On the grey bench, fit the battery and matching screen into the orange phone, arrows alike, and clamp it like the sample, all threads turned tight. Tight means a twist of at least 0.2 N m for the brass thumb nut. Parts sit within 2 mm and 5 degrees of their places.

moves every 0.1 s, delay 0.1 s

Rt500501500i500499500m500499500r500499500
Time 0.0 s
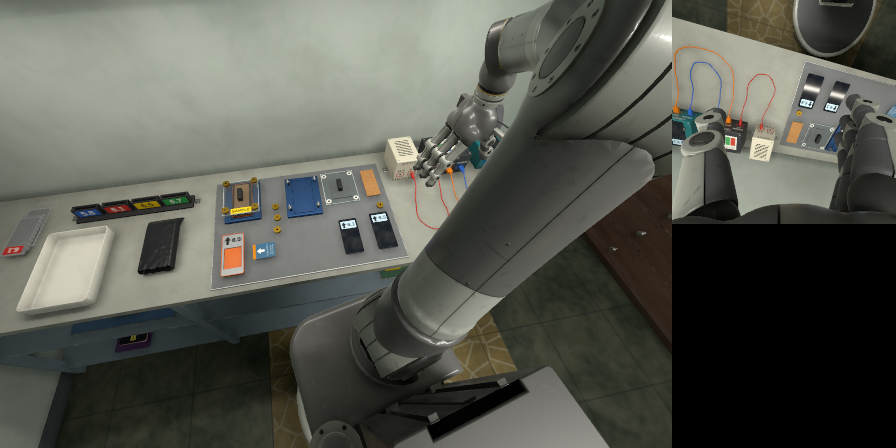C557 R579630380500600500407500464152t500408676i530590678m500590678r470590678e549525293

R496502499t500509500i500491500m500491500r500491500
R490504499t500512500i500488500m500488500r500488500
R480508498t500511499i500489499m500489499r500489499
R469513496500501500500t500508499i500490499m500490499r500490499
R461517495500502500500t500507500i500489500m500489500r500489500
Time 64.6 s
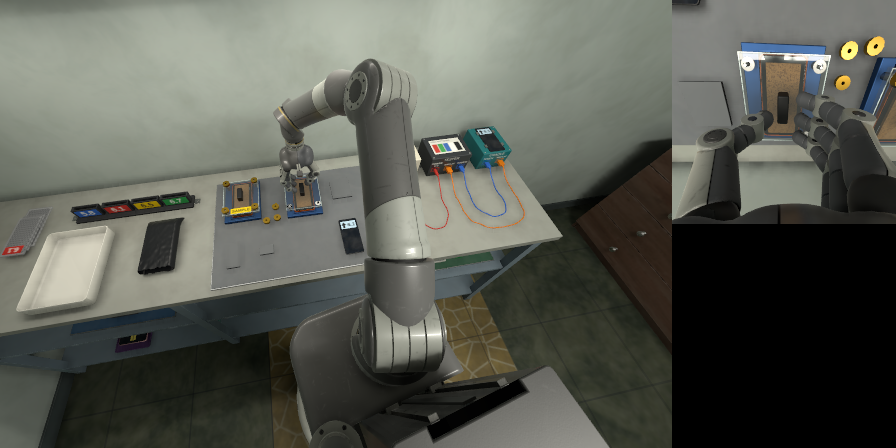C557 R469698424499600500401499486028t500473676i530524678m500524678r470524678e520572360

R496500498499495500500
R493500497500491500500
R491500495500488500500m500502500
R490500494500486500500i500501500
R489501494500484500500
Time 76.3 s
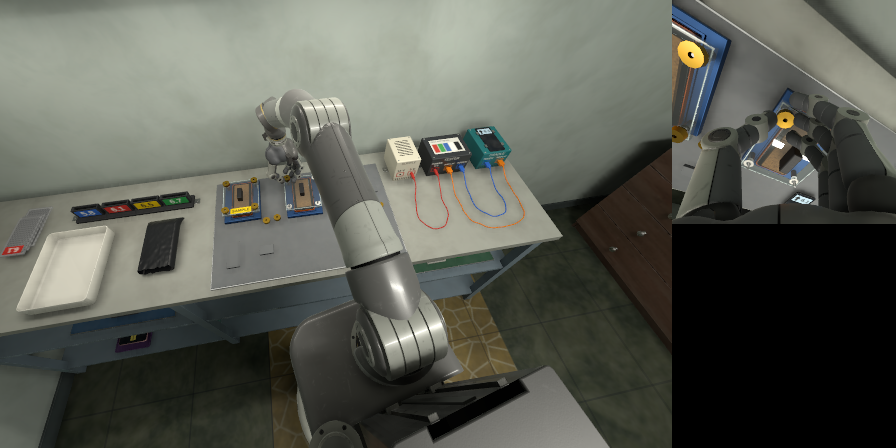C557 R453705438500600500589500546020t500479675i530515676m500522678r470515676e492588360

R500501501500550500500
R500500501500551500500
R500501501500551500500
R500501501500550500500t500503499m500495499e492501496
R501501500500550500500t500499500m500499500
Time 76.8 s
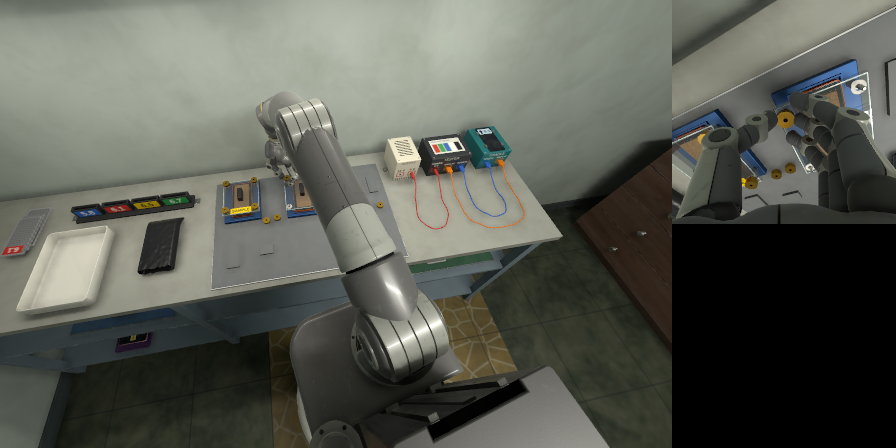C557 R453705438500600500592500461020t500479675i530515676m500523678r470515676e486588358

R501501500500539500500t500498500i500502500m500501500r500502500
R501501499500518500500t500497500i500503500m500503500r500503500
R500500499500492500500t500496500i500505500m500504500r500505500
R500500499500467500500
R500500500500453500500t500497500i500504500m500500499r500504500
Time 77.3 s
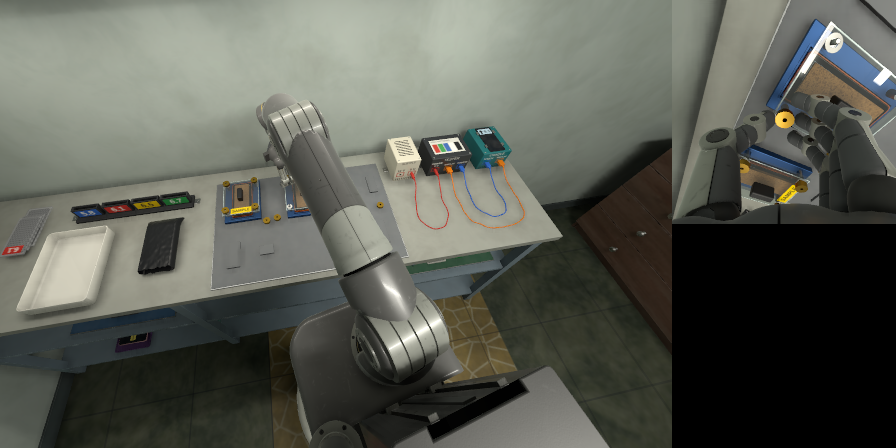C557 R453706438500600500569500428028t500475676i530519676m500526678r470518676e485588357

R501500500500450500500i500504501m500499500r500505501
R501499500500450500500i500504501r500505501
R500499500500449500500t500499500i500503501m500499500r500504501
R499500500500449500500i500502501e514501506
R500500500500450500500i500502501r500502501
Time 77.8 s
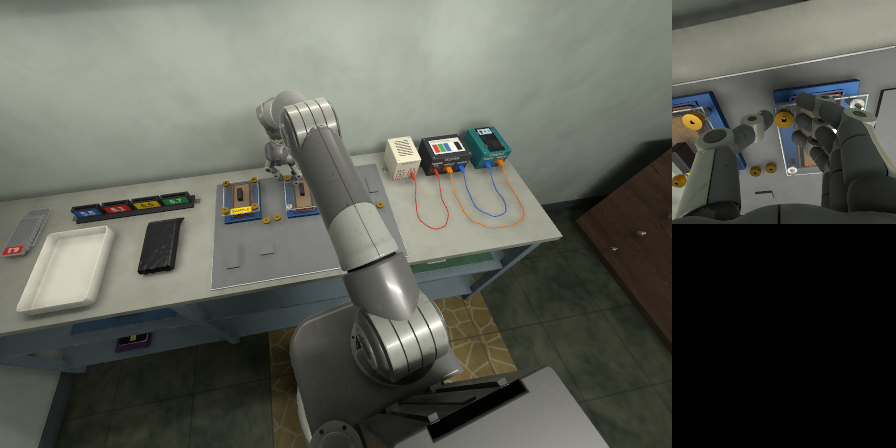C557 R453706438500600500600500506030t500473676i530524677m500526678r470524677e490588359

R501500500500450500500
R500500500500450500500
R500500500500450500500
R500500500500449500500
R501500500500449500500
